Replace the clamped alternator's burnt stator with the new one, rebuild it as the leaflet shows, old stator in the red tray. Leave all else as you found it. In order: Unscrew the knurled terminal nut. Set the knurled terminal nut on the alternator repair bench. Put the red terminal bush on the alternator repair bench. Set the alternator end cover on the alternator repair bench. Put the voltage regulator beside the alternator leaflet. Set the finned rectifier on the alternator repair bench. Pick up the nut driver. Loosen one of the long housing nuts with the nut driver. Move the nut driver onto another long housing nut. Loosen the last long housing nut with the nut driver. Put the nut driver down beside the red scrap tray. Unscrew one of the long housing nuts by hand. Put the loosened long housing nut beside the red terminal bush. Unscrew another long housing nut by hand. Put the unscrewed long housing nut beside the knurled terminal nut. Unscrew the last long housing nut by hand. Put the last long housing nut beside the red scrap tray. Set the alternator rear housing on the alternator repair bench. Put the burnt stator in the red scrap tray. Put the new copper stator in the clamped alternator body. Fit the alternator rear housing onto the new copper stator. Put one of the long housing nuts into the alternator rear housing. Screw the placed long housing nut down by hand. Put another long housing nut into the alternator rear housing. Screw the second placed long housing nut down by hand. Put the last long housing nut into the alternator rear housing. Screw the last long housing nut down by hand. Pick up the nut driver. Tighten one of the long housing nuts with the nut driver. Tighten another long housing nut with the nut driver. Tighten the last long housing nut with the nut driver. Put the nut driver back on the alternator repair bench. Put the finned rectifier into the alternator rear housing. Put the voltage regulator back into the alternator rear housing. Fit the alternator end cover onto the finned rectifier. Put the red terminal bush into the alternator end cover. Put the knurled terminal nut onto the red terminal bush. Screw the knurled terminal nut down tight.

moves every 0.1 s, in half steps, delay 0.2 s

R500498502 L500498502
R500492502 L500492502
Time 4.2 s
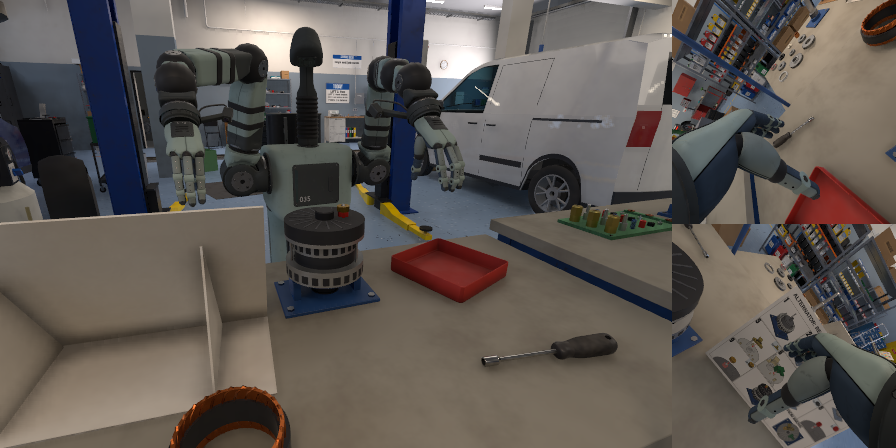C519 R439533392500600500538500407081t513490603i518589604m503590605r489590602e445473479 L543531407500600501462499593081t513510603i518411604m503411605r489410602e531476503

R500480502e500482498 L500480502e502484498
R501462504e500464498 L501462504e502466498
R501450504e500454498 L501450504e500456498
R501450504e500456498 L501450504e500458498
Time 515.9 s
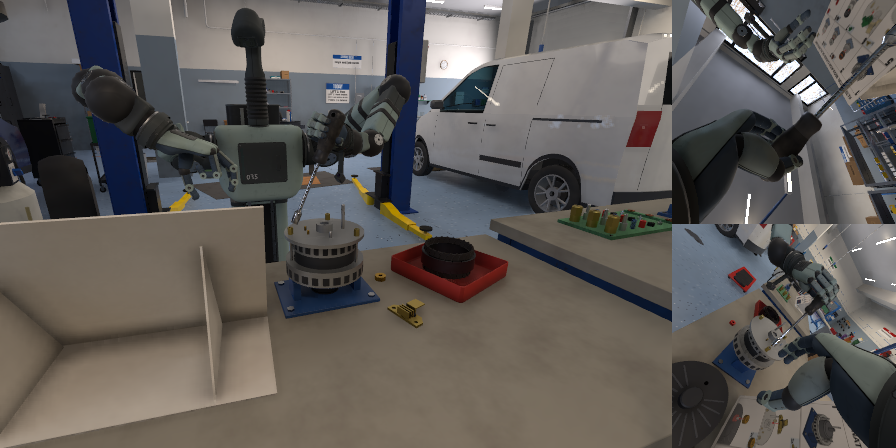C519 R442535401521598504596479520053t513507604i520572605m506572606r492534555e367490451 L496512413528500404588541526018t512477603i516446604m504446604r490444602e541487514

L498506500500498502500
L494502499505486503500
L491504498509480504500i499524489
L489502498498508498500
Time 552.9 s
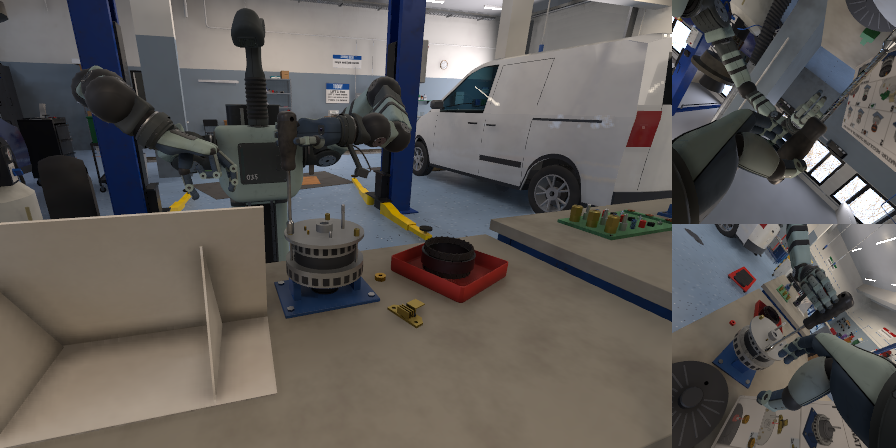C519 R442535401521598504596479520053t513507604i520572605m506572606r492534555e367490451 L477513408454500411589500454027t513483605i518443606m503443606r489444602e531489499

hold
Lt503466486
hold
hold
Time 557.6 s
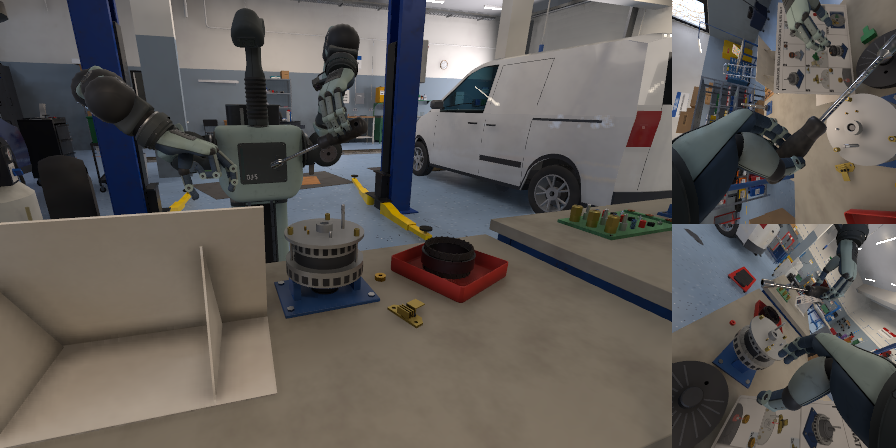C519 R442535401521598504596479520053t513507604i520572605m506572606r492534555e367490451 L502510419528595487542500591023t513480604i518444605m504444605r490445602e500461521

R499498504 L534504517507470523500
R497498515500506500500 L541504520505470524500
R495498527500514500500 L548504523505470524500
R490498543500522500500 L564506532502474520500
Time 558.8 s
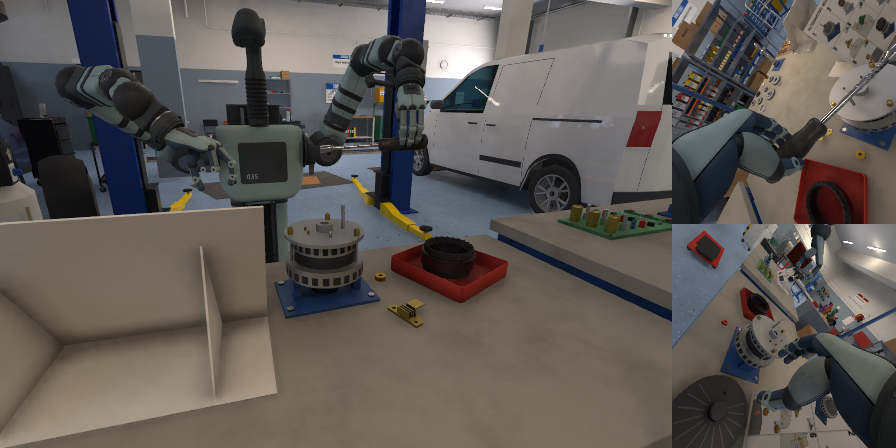C519 R438535417522598498597478490053t513507604i520572605m506572606r492534555e349488463 L535516435500600500503500600023t512480605i518445605m504444605r490444602e520465531

hold
Lt502467486r501505498
hold
L498498502
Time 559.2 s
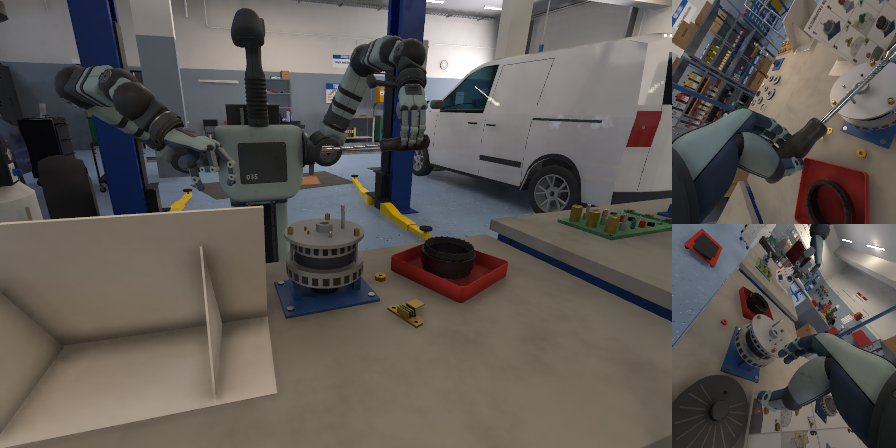C519 R438535417522598498597478489053t513507604i520572605m506572606r492534555e348488463 L535516435500600500503500600023t512480605i518445605m504444605r490444602e520465531

L498498500
hold
hold
hold
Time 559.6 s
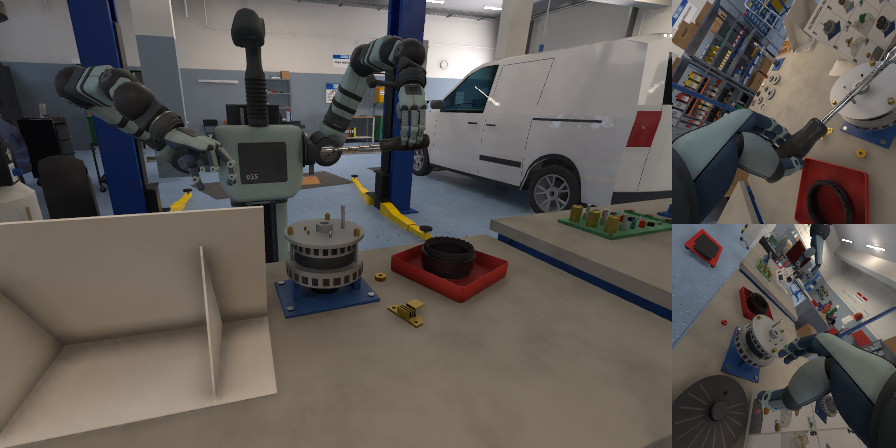C519 R438535417522598498597478490053t513507604i520572605m506572606r492534555e348488463 L535516435500600500503500600023t512480604i518444605m504443605r490444601e520465531

B503501500
Lt503467487r500504499 B510503500
B521507500
B533511501
B543514501
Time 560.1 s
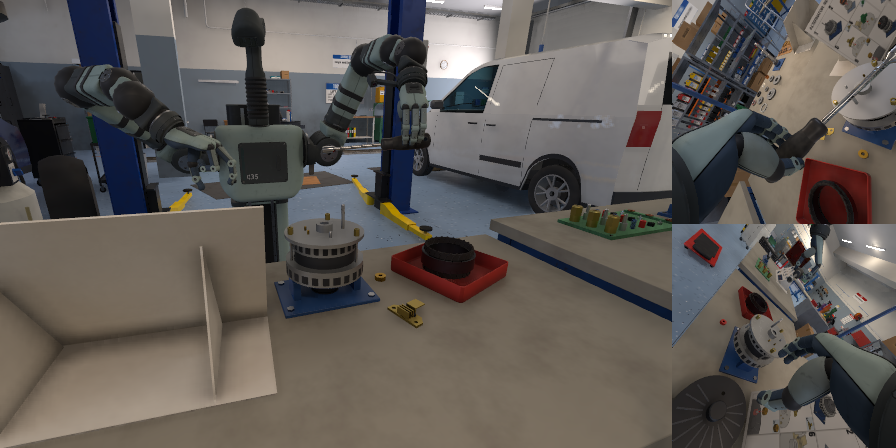C519 R439534415522598497597478490053t513507604i520572605m506572606r492534555e349488462 L536515433500600500503500600023t512480604i518444605m504443605r490444601e521465529

B549516501
B552517501
B553518501
B551517500
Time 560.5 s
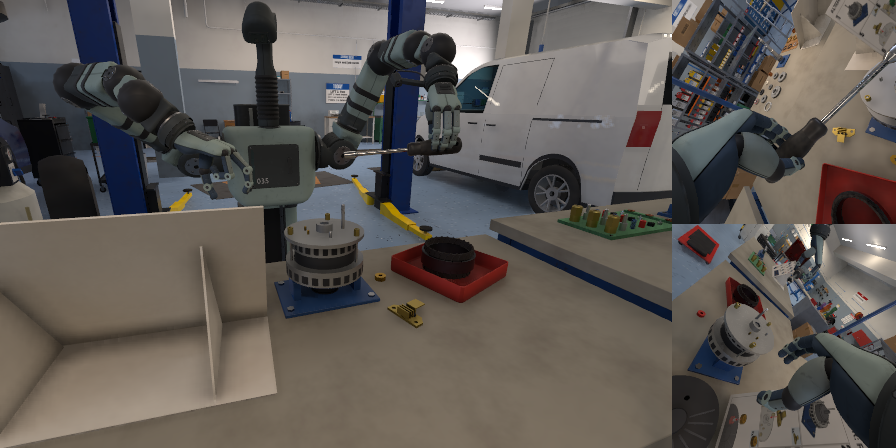C519 R452535398522598498597478490053t513507604i520572605m506572606r492534555e360488448 L549516417500600501503499600023t512480604i518444605m504443605r490444601e532465515

B546515500
B539513501
B530510501
B518506500
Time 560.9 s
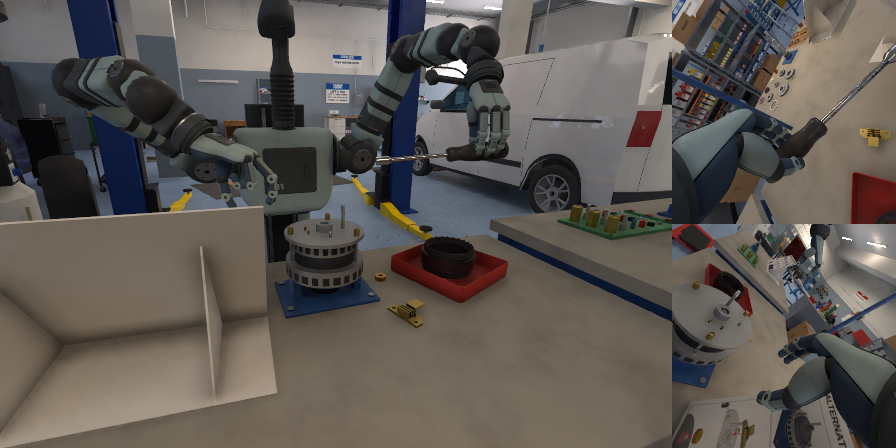C519 R465535381521598498597478490053t513507604i520572605m506572606r492534555e373488430 L562516400500600500502500600023t512480604i518444605m504443605r490444601e545465498

B507502500
hold
hold
hold
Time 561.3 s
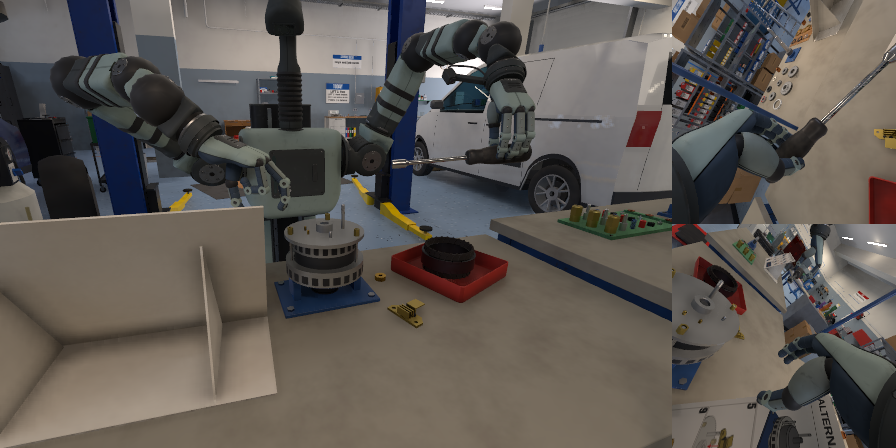C519 R470535376521598498597478490053t513507604i520572605m506572606r492534555e379488423 L567516394500600500502500600023t512480604i518444605m504443605r490444601e550465491

hold
hold
hold
hold
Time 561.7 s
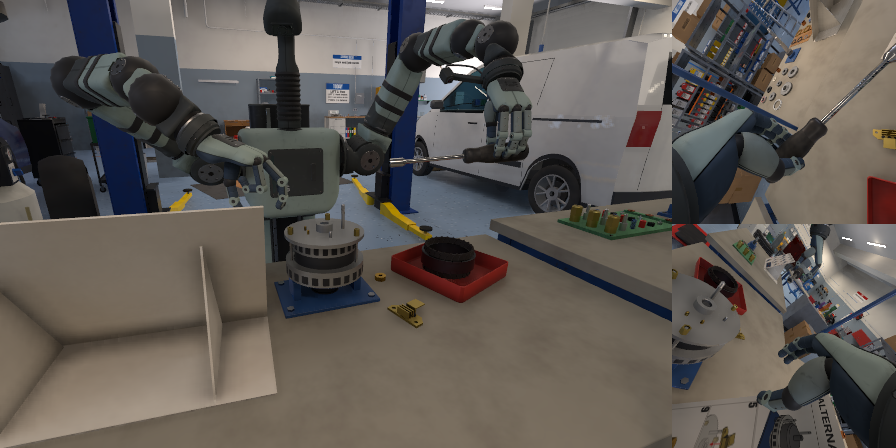C519 R469535376522598498597478490053t513507604i520572605m506572606r492534555e379488422 L566516394500600500502500600023t512480604i518444605m504443605r490444601e550465490

hold
hold
L502502500
L509516494
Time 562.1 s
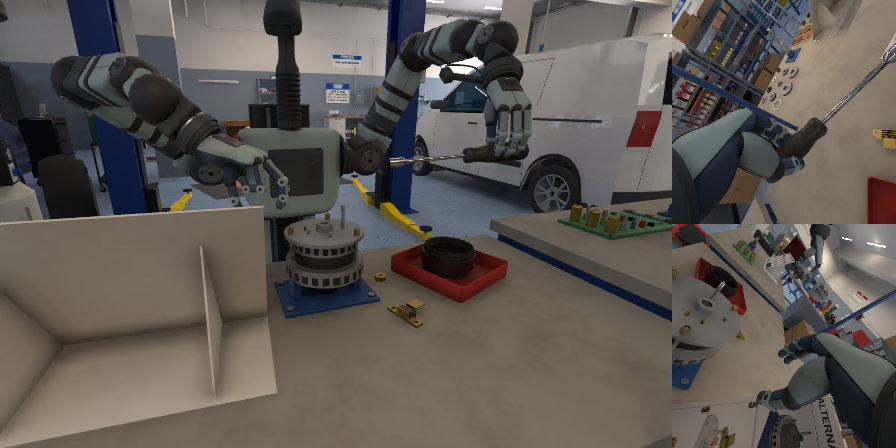C519 R469535376522598498597478490053t513507604i520572605m506572606r492534555e379488422 L566516395500600500502500600023t512480604i518444605m504443605r490444601e550465491

L520536486500496502500t504467486m500508498
L532558477500494502500
L541572469499494504500
L546580466499494504500
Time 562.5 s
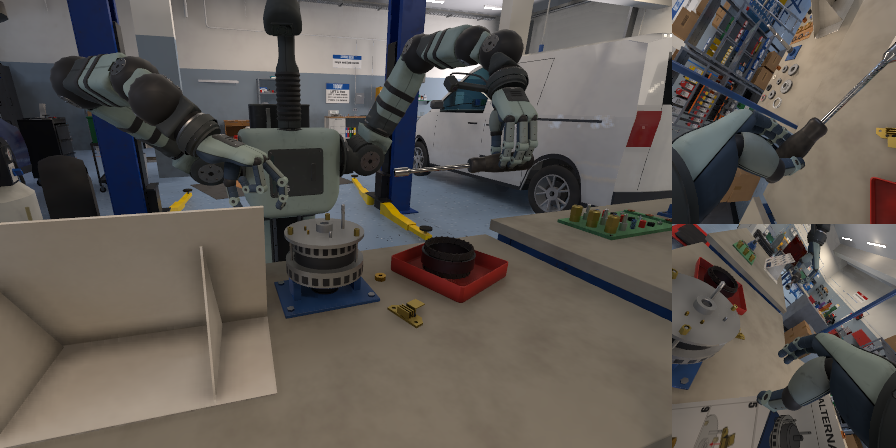C519 R469535376522598498597478490053t513507604i520572605m506572606r492534555e379488422 L569521392500600501501499600023t513480604i518444605m503443605r490444601e552466488

L548584466498494502500
L546584466498494502500
L546582466499494504500
L546582466499494504500
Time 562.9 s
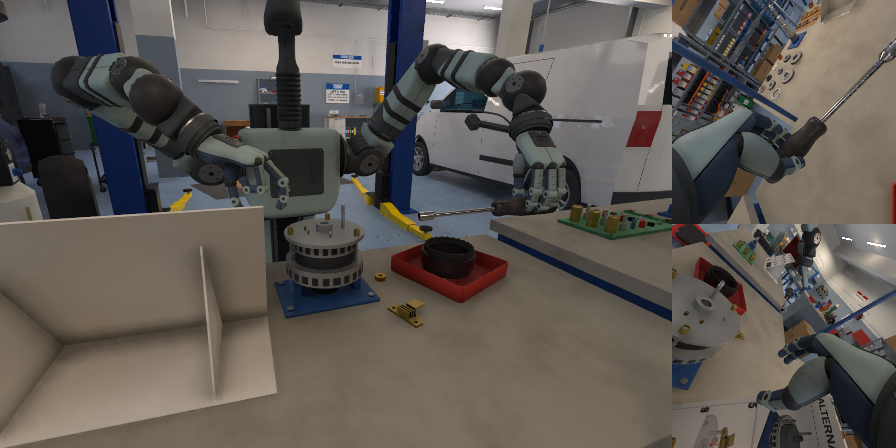C519 R469535376522598498597478490053t513507604i520572605m506572606r492534555e379488422 L578539385497600500496500600023t514480604i518444606m503443605r490444601e558473479

L546584466498492502500
L544584464498492502500
L544582464498494502500
L546582466498494502500
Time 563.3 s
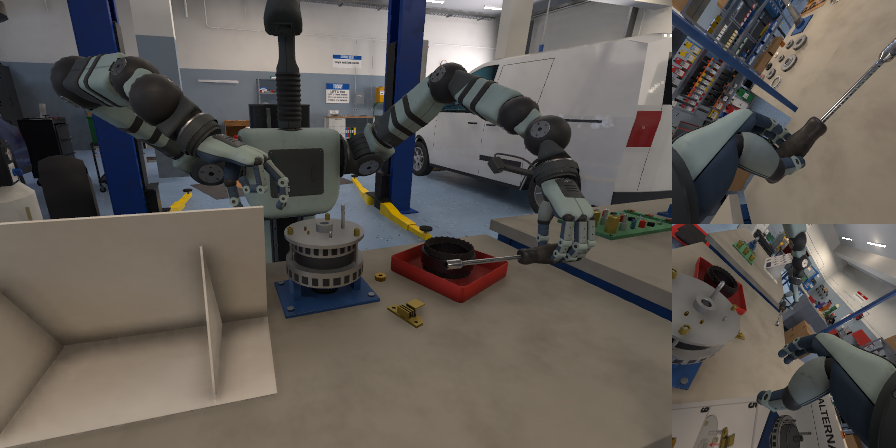C519 R469535376522598498597478490053t513507604i520572605m506572606r492534555e379488422 L588557377495600500491499600023t514480604i518444606m503443605r490444601e565484468

L544582466498494502500
L539582470498494502500
L532580475498494502500
L518566488t502468487i499520492m500508497
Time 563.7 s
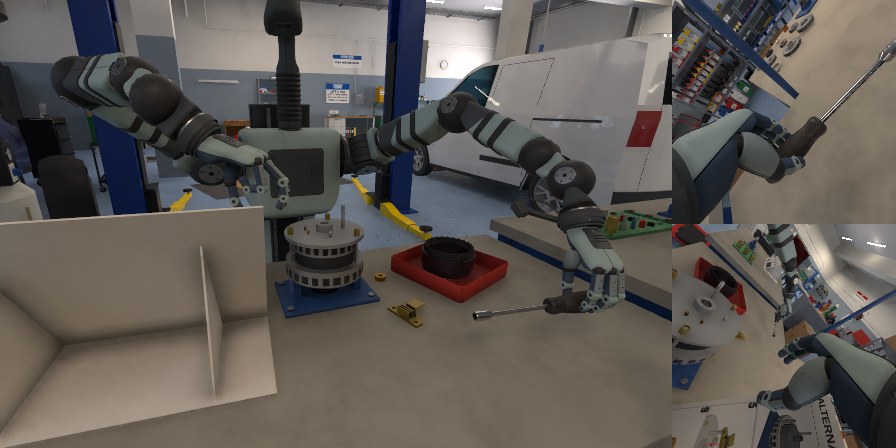C519 R469535376522598498597478490053t513507604i520572605m506572606r492534555e379488422 L598575369493600500487499599023t514480604i518444606m503443605r490444601e569501457

L505550497
L500534502
L498524502t501475491i500516495m501506498r500502500
L498512502t500491498i501505499m500502500r500501500
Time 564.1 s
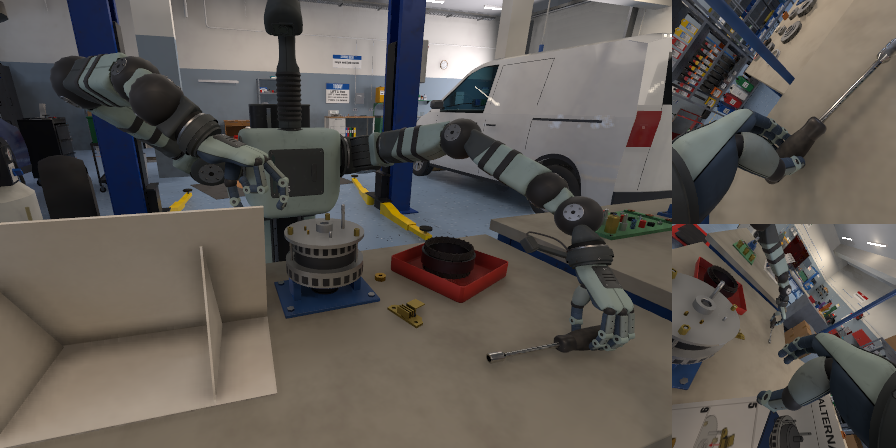C519 R469535376522598498597478490053t513507604i520572605m506572606r492534555e379488423 L601588366492600499485500599023t514480604i516444605m503444605r490444601e570515452

Lt500501500i501500500m500499500r500499500
Li500499500
Lm500499500r500499500
Lt500500499i500499500m500499500r500498500
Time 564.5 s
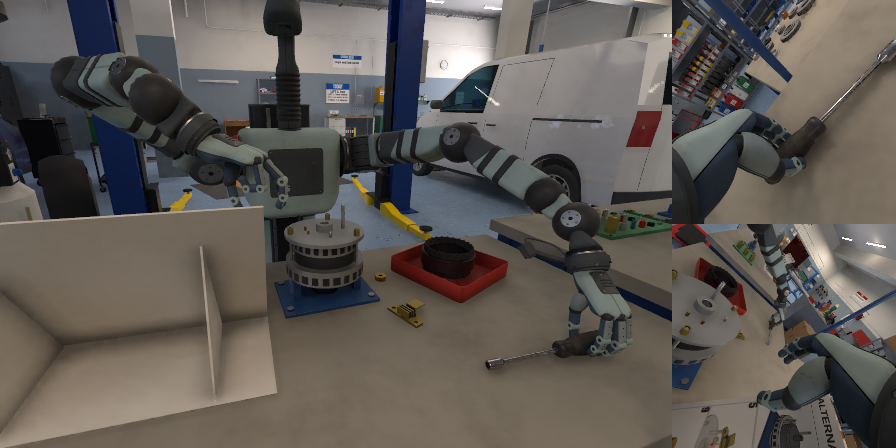C519 R469535376522598498597478490053t513507604i520572605m506572606r492534555e379488422 L601590366492600498485500599026t514482604i517443606m503443605r490444601e570517451

Lt500503500i500498500m500497500r500496500
Lt500506500i500493499m500493500r500493500
Lt499508500i500491499m500491500r500490501
Lt499509500i501490500m501489500r500488501
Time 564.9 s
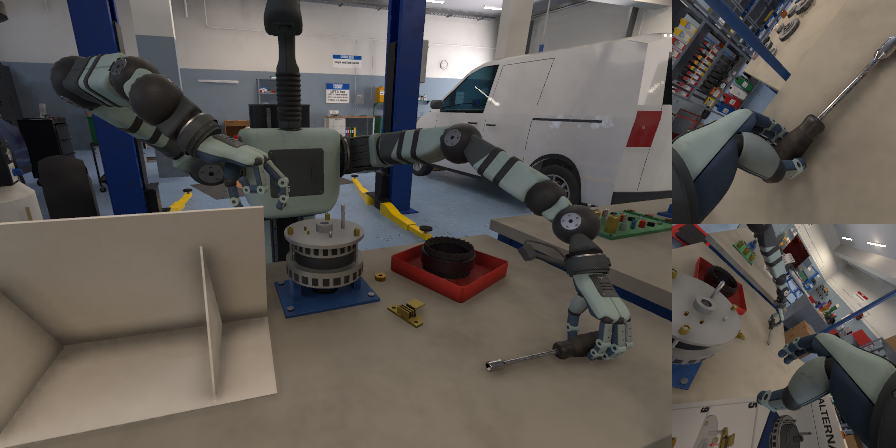C519 R469535376522598498597478490053t513507604i520572605m506572606r492534555e379488422 L601591366492600499485500599030t514483604i517440606m503440605r490440601e570517451

Lt499508500i501491500m501491500r500489500
Lr500494500
Lr500498500
hold
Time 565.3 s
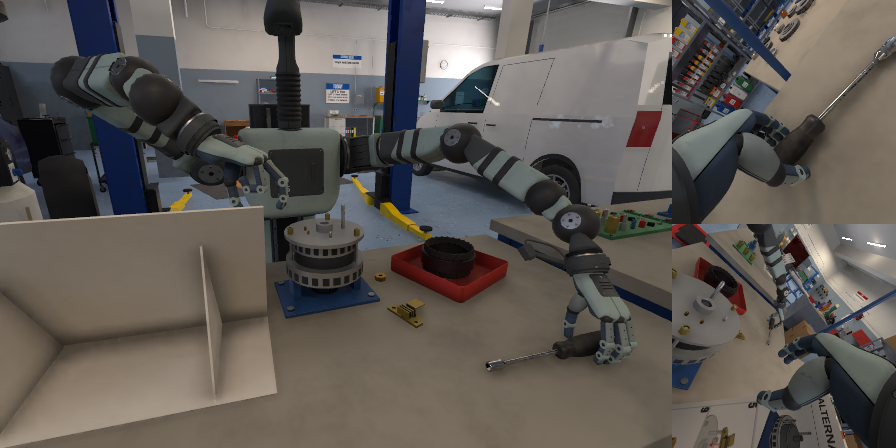C519 R469535376522598498597478490053t513507604i520572605m506572606r492534555e379488422 L601591366492600499485500599052t513493604i518428605m503428605r489427602e570517451

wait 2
L498474502
L497450505
L488428521500502498500
L475420540
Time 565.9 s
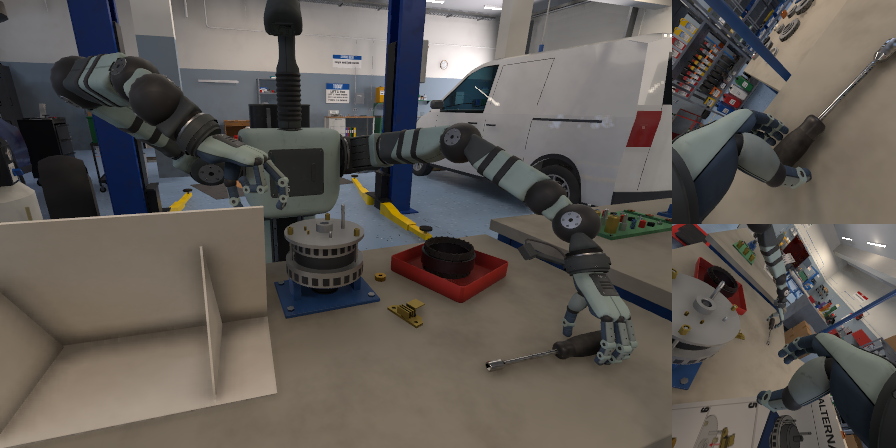C519 R469535376522598498597478490053t513507604i520572605m506572606r492534555e379488422 L601591366492600499485500599055t512494604i518427605m504427605r489426602e570516451

L467416556502502498500
L462422565502504498500
L459426570501504496500e494418569
L459426570501504496500
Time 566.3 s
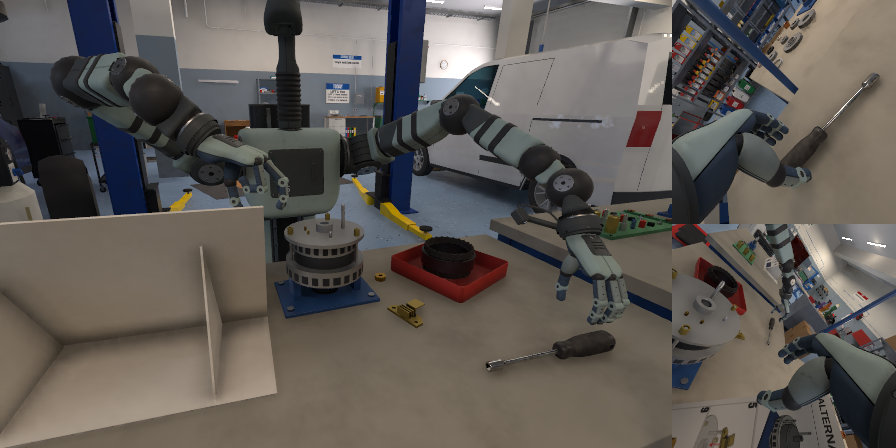C519 R469535376522598498597478490053t513507604i520572605m506572606r492534555e379488423 L597574373494600499486500599055t512494604i518427605m504427605r489426602e570499459

L459426570502504498500
L459426570502504498500
L459426570502504498500
L459426568502504498500
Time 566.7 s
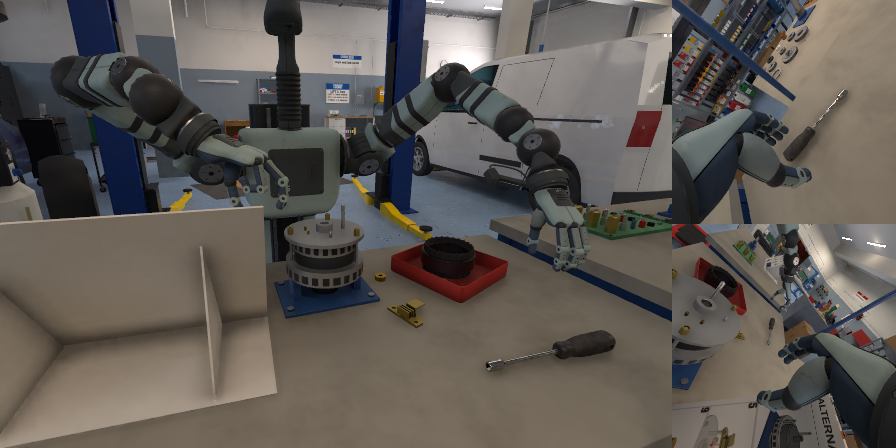C519 R469535376522598498597478490053t513507604i520572605m506572606r492534555e379488422 L589558387496600499489500599055t512494604i518427605m504427605r489426602e568482475

L460428565502504498500
L463436559502504498500e481476567
L470460535502504498500e536524554
L484476522e584568540
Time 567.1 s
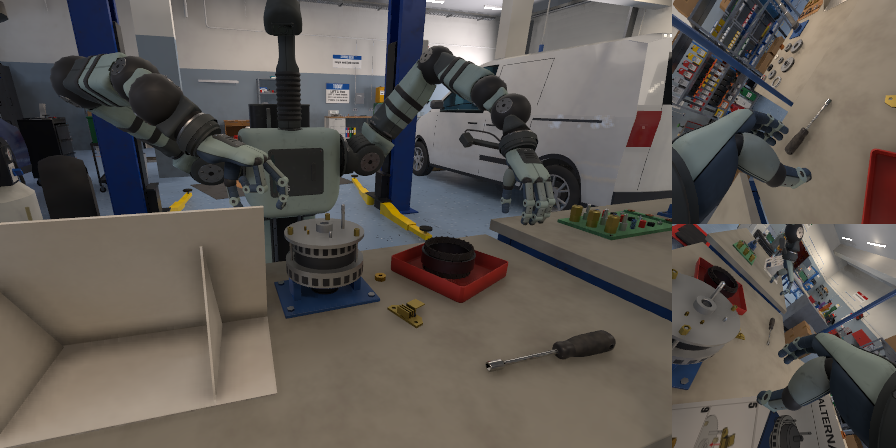C519 R469535376522598498597478490053t513507604i520572605m506572606r492534555e379488422 L581543401499600500492500600055t512494604i518427605m504427605r489426602e562471492

L496482521e570562524
L500482520e529528514
L495488513
hold
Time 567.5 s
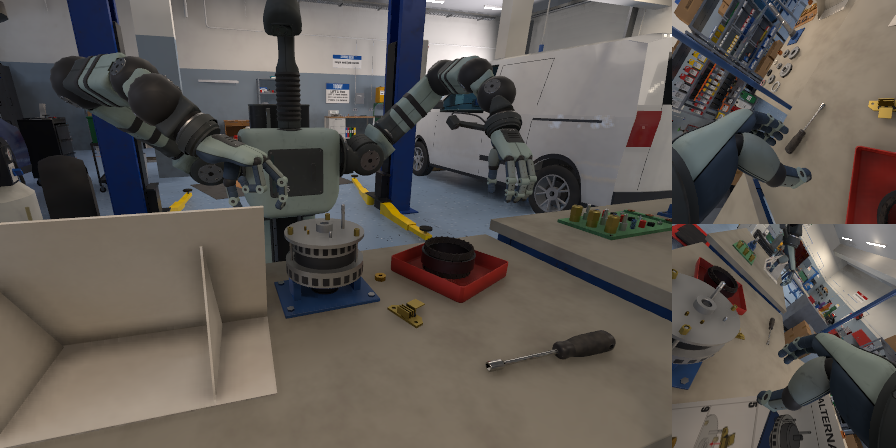C519 R469535376522598498597478490053t513507604i520572605m506572606r492534555e379488422 L577536407500600500494500600055t512494604i518427605m504427605r489426602e572480502

hold
hold
hold
hold
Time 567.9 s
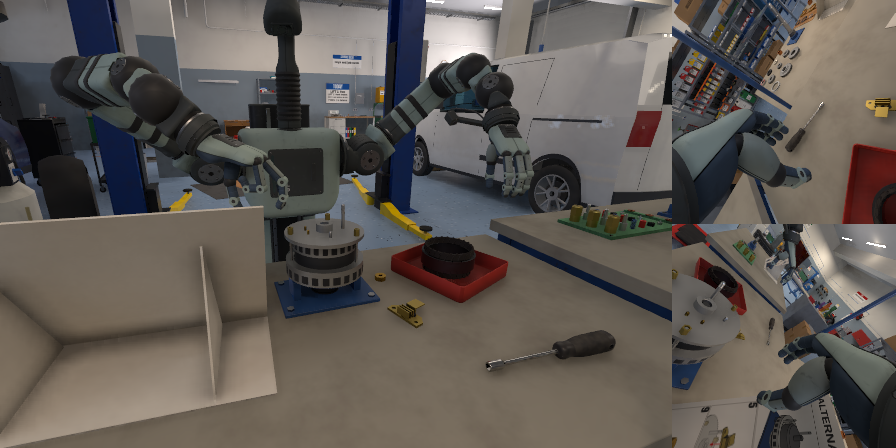C519 R469535376522598498597478490053t513507604i520572605m506572606r492534555e379488422 L576535409500600500494500600055t512494604i518427605m504427605r489426602e573481503

hold
L498498500
hold
hold
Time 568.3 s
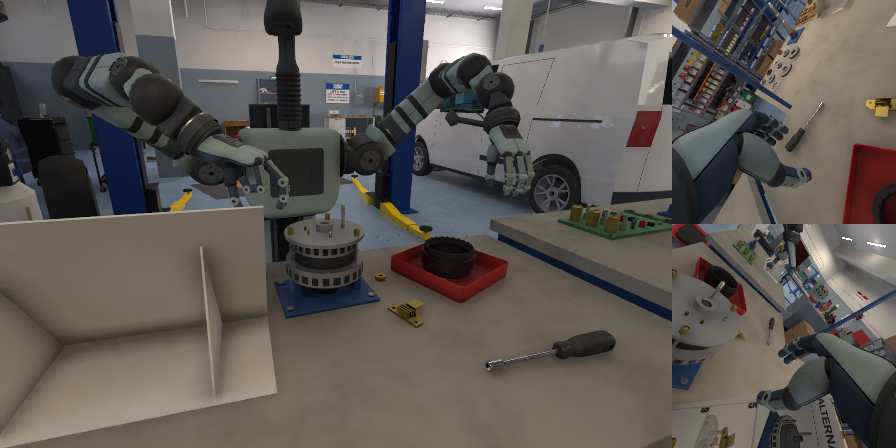C519 R469535376522598498597478490053t513507604i520572605m506572606r492534555e379488422 L577535409500600500493500600055t512494604i518427605m504427605r489426602e573480503

hold
B499500500
B493497500
B481492499
B467487499
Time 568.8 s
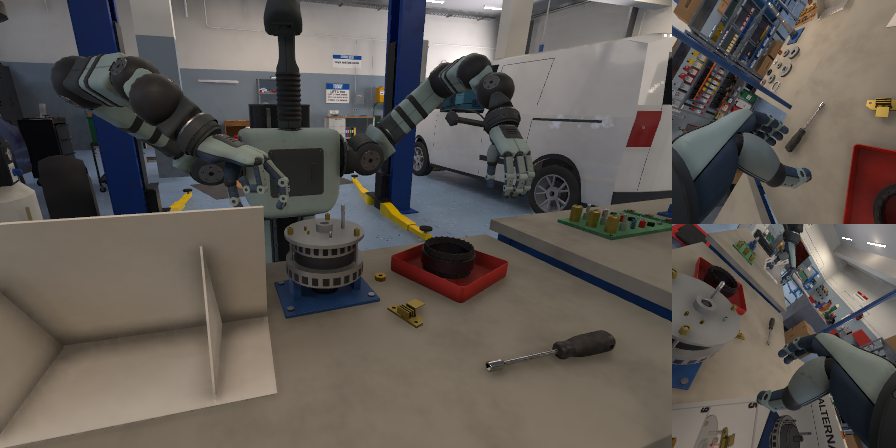C519 R469535376522598498597478490053t513507604i520572605m506572606r492534555e379488422 L577535408500600500493500600055t512495604i518427605m504427605r489426602e573480503

B455483499
B446480499
B442478498
B443478498
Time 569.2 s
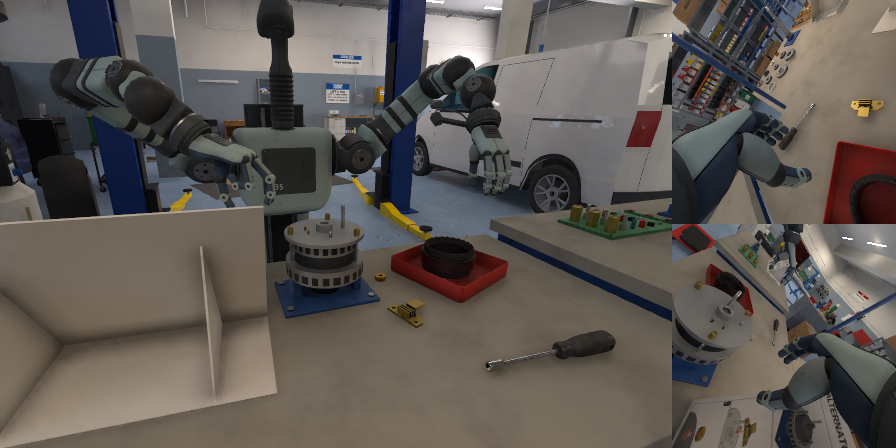C519 R461535386521598498597478490053t513507604i520572605m506572606r492534555e370488433 L568535418500600500494500600055t512494604i518427605m504427605r489426602e565480514

B448480499
B455483499
B465487499
B478492499
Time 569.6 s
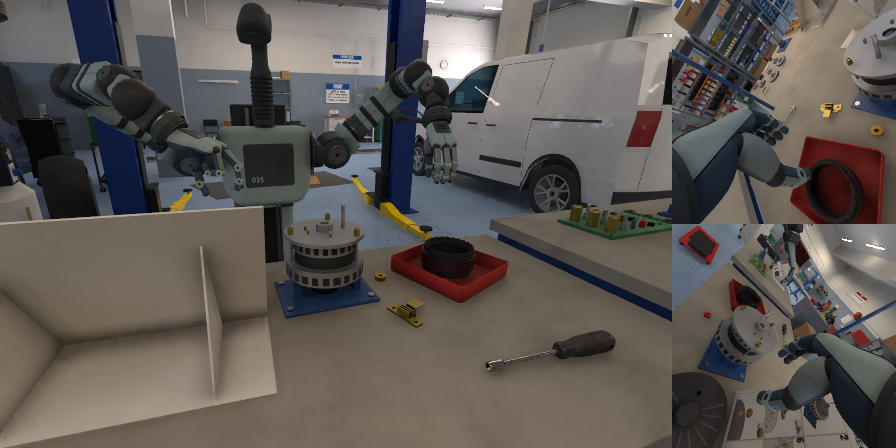C519 R445534404522598497597478489053t513507604i520572605m506572606r492534555e354488453 L553534436500600500494500600055t512495604i518427605m504427605r489426602e549480532

L504502499
hold
hold
hold
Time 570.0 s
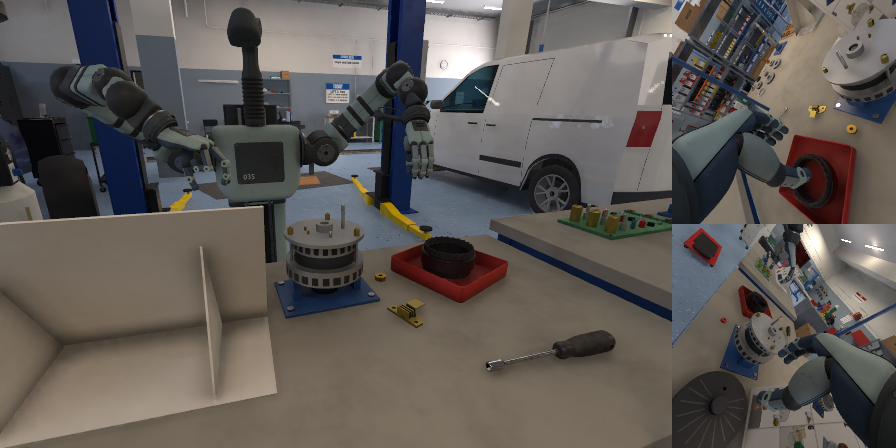C519 R436534415522598497597478489053t513507604i520572605m506572606r492534555e347488461 L543534447500600500494500600055t512495604i518427605m504427605r489426602e542480540

hold
hold
hold
hold
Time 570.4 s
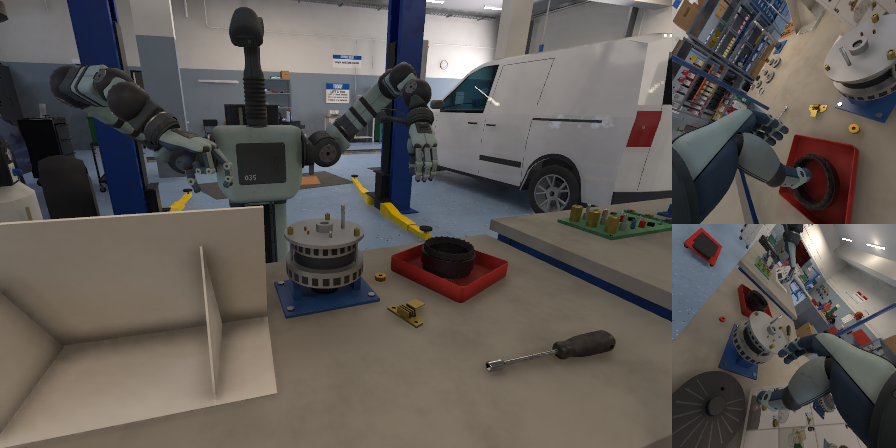C519 R437535414522598498597478489053t513507604i520572605m506572606r492534555e347488461 L545535445500600500494500600055t512495604i518427605m504427605r489426602e542480540

hold
hold
hold
Lt500501500i499499500m500502500
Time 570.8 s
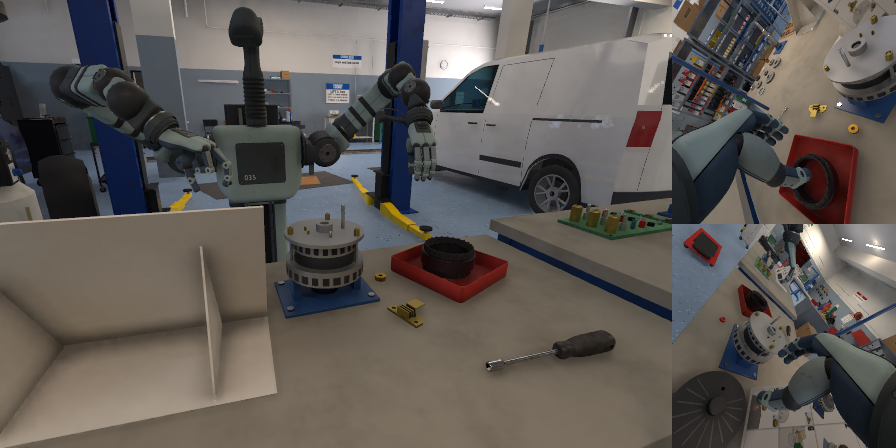C519 R437535414522598498597478489053t513507604i520572605m506572606r492534555e347488461 L545535445500600500494500600055t512494604i518427605m504427605r489426602e542480540

Lt500505501i498494501m500513495r500509498
Lt500511500i497489500m500529482r501527489
Lt500513499i496487498m501531467r502538469
Lt500511498i497491498m502522467r502529458
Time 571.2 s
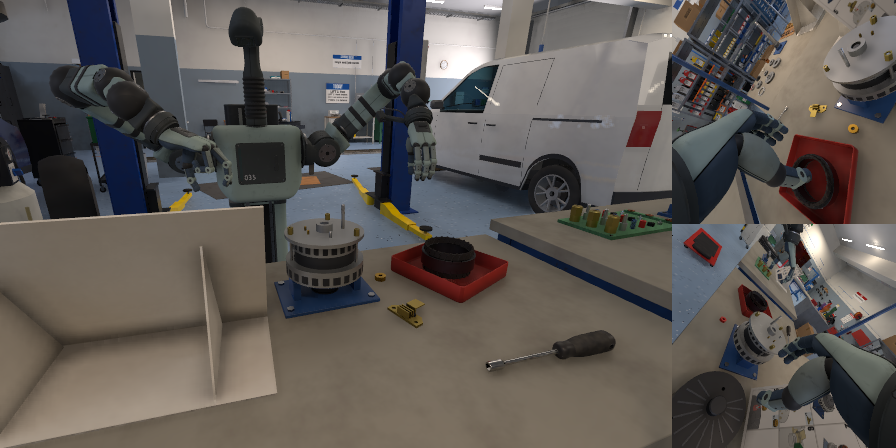C519 R437535414522598498597478489053t513507604i520572605m506572606r492534555e347488461 L545535446500600500494500600056t512496605i517424606m504431604r489428602e542480540

Lr501513467
hold
Lm500501495r500500495
Lt501496501i500501500m500500496
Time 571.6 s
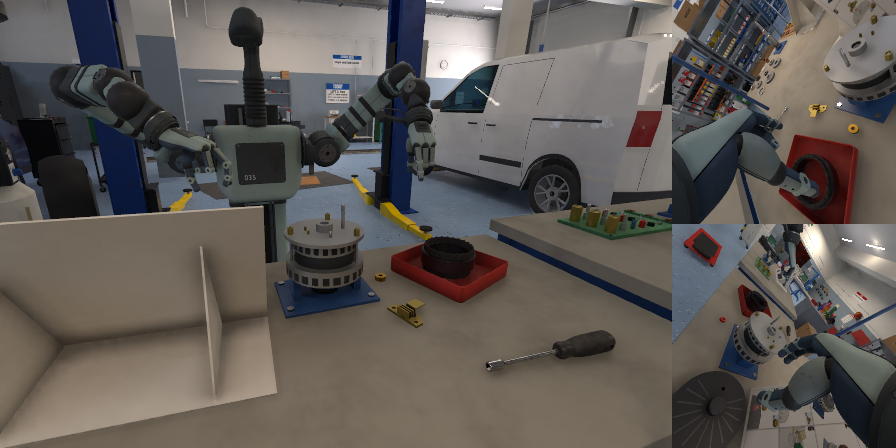C519 R437535414522598498597478489053t513507604i520572605m506572606r492534555e347488461 L545535446500600500494500600060t512510603i513411604m505463568r491467561e542480540

L498510492499496504500t501491501i500504501
L499524476498492511500t500488501i499507501
L499542457498488519500t500488501i500509501
L497554444497484527500t500488500i500510500
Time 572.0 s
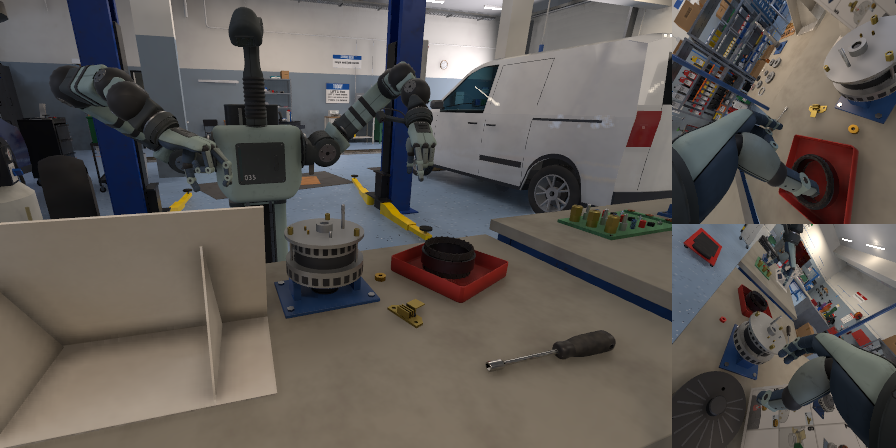C519 R437535414522598498597478489053t513507604i520572605m506572606r492534555e347488461 L544535445499600500493500600056t513507604i513413604m505464563r491467556e542481539

L497562435496482529500t500488500i500510500
L497566433494480530500t500488500i500510500
L497568435492480530500t500496500i500510500
L497568435490480531500t500498500i500506500
